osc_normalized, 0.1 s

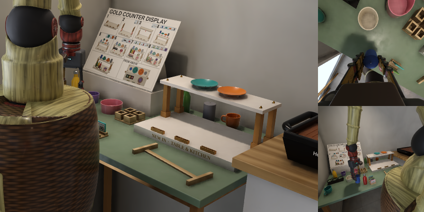R 430 170 74, 0 0 -100, 33 -95 0, 46. Base. Camera -961 -854 635, 85 41 -32, 45 -89 5

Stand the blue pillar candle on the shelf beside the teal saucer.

[0.078, -0.120, 0.109, 0.000, 0.000, 0.000, 0.37, 0.000, 0.000, 0.000]
